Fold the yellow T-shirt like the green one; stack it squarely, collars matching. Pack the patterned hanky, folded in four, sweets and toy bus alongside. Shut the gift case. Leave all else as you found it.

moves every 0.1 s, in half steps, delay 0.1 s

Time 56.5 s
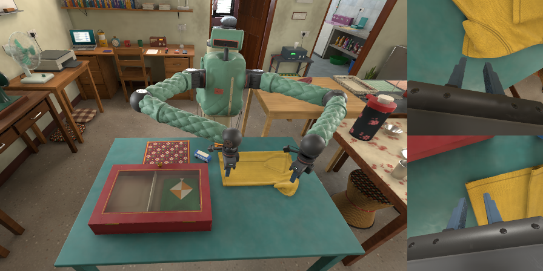C539 R537684402500600500496500600032e429622469 L616682391500600500582500557030e691627493

R499532496e517524488 L490546489498518501500
R499520498 L494532494
R498506501
hold
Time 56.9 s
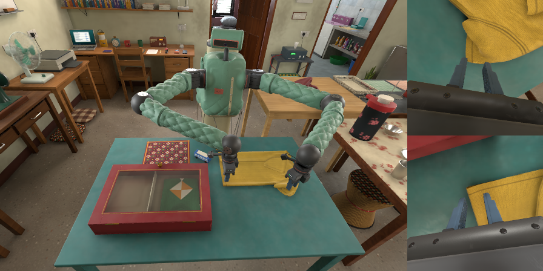C539 R537690401500600500496500600032e429623469 L614691389500600500588500548030e690630492

hold
R499512504 L501512502
R499530504502498499500 L503530503
R499542504 L505542503502500499500e488524489
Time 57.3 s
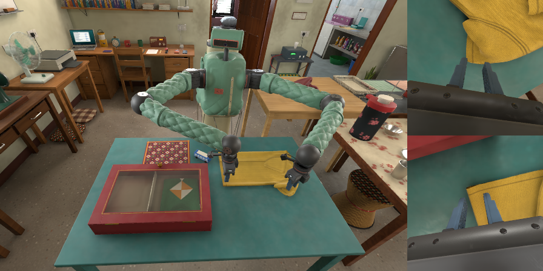C539 R537691401500600499496501600032e429624469 L614691389500600499587501549030e690630492

R499538504 L505536503e488520489
R499526504 L501522502e489516491
R499514504 L499514504
R499508503 L497508503
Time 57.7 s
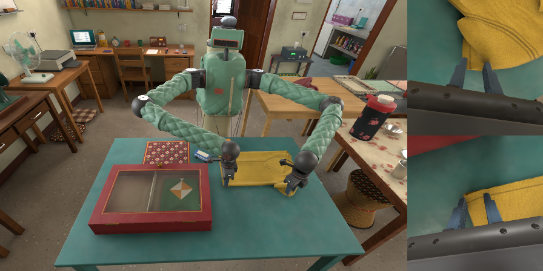C539 R537700402500600501495499600032e429628468 L615699389500600500587500548030e690633492

R499508503 L499508503
R498510501 L498510501
R498508501 L499510503
R499504503500500500497 L499504503
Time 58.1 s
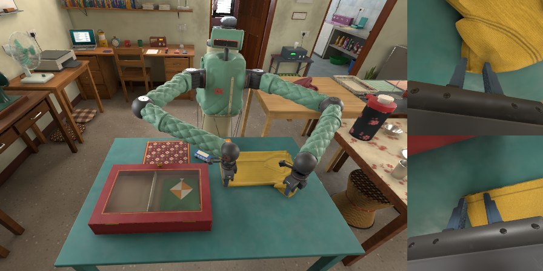C539 R537702402500600500495500600032e429630468 L615702389500600500587500549030e690635491

R499500503
hold
hold
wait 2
R499500503500500500497 L498500501499500498496
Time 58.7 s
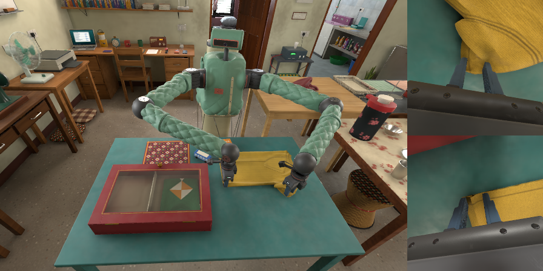C539 R537702402500600501495499600029e429630468 L615702389500600500587500548030e690635491

R499500504500500500504 L498500501499500498490
R499500504498500501504 L498500501500502500490
R499500504498500501506
R499500504 L499500503500500500500
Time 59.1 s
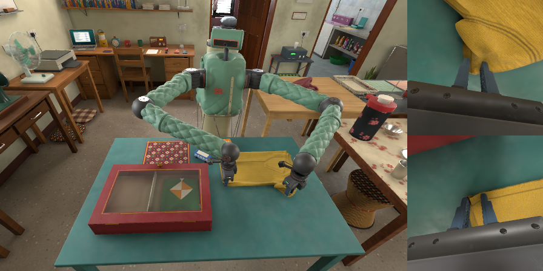C539 R537702402500600500495500600019e429630468 L615702389500600500588500548020e690635491

R497500505500500500497 L499500503500498500496
R498500507
R497500505500500500497 L499500503500500500496
R499500504
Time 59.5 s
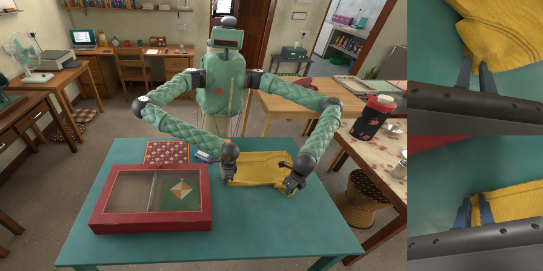C539 R537702403500600500495500600013e429629468 L615702389500600500587500548013e690635491

R499500504500500500497 L498500501499500498497
R497500505
R497500505499500498497 L498500501500500500497
R498500507
